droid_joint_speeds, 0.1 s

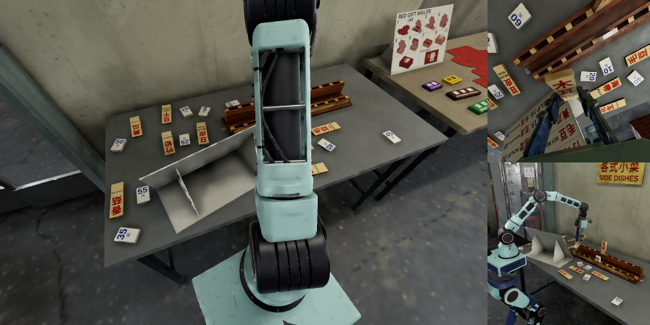R joints 23 40 -10 73 7 75 -11, 518 -271 986, -10 6 -99, -38 -93 -2, 40. Torso joints 331. Base. Camera -15 100 1459, 53 -29 -80, -48 -88 0

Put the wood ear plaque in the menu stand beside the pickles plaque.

[0.76, -0.35, 0.26, 0.48, 0.35, -1.03, -1.37, 0.78, 0.000, 0.000, 0.000, 0.00]
